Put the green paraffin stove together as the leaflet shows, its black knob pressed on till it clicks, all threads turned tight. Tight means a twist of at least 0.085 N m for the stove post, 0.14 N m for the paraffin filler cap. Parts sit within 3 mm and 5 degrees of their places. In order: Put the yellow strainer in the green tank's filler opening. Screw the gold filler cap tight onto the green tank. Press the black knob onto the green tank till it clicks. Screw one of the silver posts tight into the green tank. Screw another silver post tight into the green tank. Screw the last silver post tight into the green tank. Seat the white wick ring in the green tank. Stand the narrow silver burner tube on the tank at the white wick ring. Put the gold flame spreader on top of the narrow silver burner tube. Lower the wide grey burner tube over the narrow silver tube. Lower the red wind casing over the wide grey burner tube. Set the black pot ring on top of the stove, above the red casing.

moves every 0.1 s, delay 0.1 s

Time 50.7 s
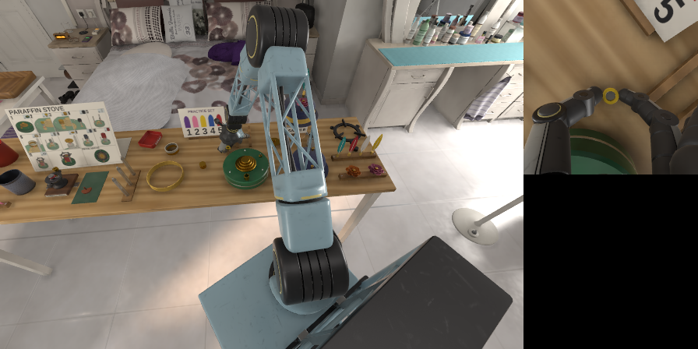C552 R452706462475594524560496580021t500477676i530625657m500521679r470625657e506547388

R500493500t500509497i500493506m500485494r500493506
R500484500t500512496i500493506m500482493r500493506
R500476500i500492506r500492506
R500475499t500512496i500492506r500492506
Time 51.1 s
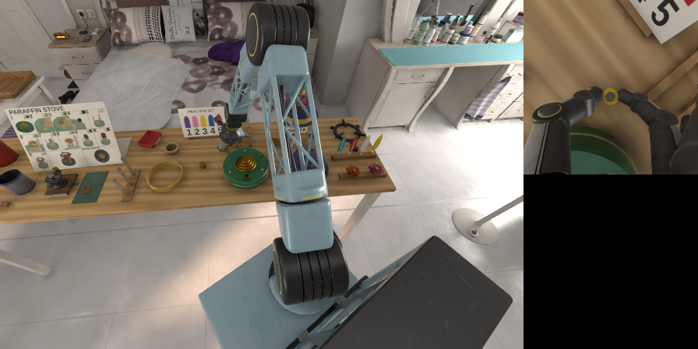C552 R452701462475594524560496580018t500477676i530619662m500519678r470619662e507543385

R500480500i500492506r500492506
R500490500i500492505r500492505
Rt500511496i500492505m500483493r500492505
R500500500i500492505r500492505
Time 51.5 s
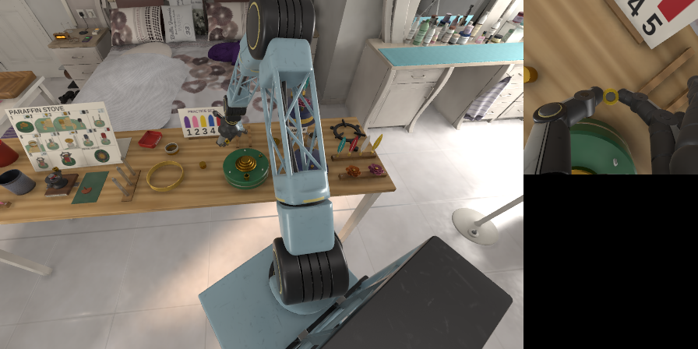C552 R452694462475594524560496580018t500478676i530609669m500519678r470609669e507540382

Ri500492505r500492505
R500499499i500492505r500492505
R501496496500502500500
R504491492500505500500
